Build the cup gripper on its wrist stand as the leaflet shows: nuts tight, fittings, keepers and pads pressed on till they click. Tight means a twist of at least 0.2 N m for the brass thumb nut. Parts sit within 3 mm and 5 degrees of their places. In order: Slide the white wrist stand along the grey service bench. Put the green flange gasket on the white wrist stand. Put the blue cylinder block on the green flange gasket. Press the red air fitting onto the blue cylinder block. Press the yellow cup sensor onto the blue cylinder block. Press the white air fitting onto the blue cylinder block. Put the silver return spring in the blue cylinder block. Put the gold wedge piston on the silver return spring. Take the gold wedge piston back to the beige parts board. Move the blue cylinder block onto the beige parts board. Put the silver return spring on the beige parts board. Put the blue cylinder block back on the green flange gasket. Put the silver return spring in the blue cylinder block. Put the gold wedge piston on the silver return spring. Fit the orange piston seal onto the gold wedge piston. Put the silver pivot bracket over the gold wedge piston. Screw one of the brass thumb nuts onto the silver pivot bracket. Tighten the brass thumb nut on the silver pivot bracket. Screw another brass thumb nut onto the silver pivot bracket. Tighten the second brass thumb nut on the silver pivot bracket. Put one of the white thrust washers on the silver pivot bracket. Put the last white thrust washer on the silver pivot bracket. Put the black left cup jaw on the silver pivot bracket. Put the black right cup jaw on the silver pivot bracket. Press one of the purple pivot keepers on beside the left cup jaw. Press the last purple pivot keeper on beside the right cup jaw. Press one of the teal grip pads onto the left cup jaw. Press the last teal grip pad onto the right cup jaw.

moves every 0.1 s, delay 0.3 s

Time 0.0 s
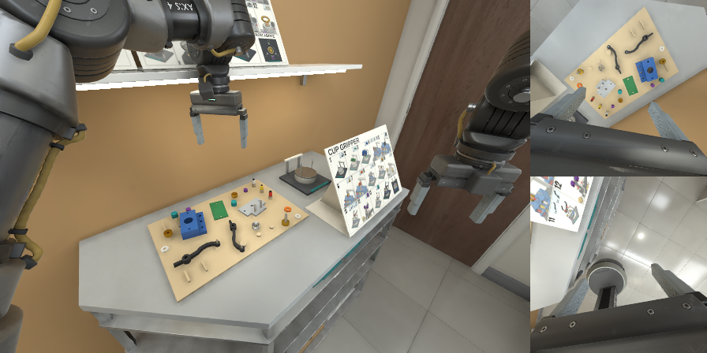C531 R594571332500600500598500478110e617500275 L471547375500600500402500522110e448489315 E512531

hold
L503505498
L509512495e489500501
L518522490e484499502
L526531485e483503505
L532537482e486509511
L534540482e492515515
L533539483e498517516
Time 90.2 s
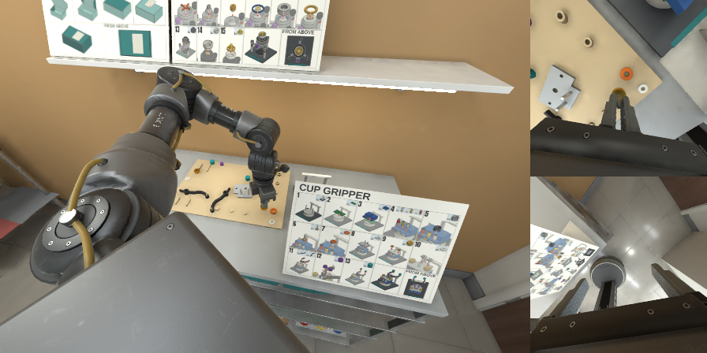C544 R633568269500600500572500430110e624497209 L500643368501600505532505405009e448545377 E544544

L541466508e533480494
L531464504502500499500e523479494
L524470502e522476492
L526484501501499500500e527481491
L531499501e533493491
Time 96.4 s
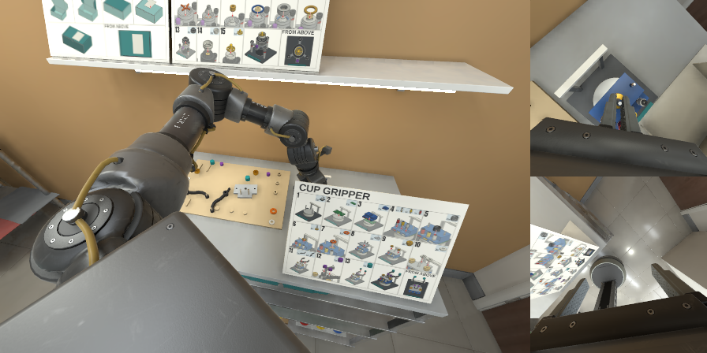C544 R633568269500600500572500430110e624497209 L549635377541590514534499406009e465547377 E544544

L501493500
L501494500
L500496500
hold
hold
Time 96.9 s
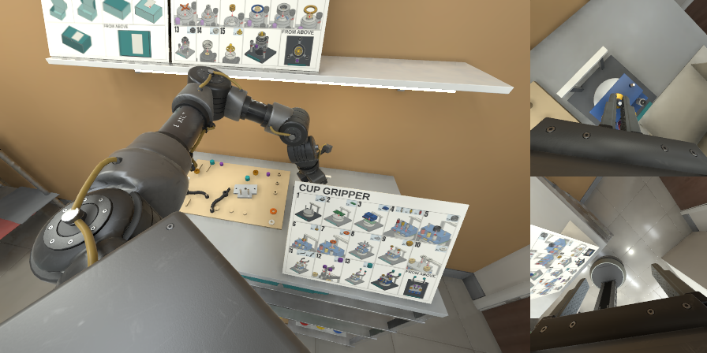C544 R633568269500600500572500430110e623497208 L549633377541590514534499406009e464546376 E544544

hold
L500500500
L500500500499500501500
L500501499
L500503499
L500505500
L500506500
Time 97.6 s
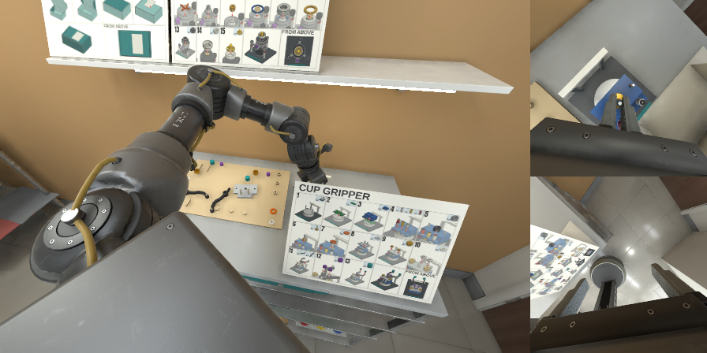C544 R633568269500600500572500430110e624497208 L549632377541590513534498406009e464545376 E544544

L500505500
L500505500
L500505500
L500508500
L500509500
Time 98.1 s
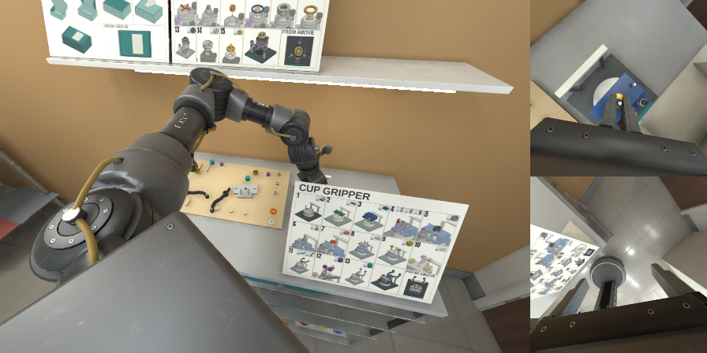C544 R633568269500600500572500430110e624497208 L549635377540591513534498406009e465547376 E544544

L500510500
L500511500
L501501502500500500500
hold
hold
hold
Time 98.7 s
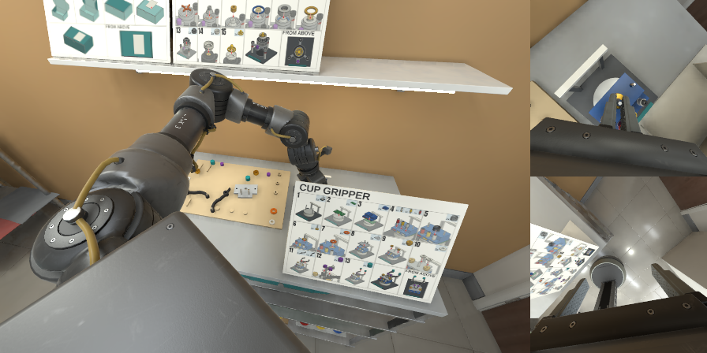C544 R633568269500600500572500430110e624497209 L549635377541590514534499406009e465547377 E544544

L501501501
hold
hold
L501501501501500499500
hold
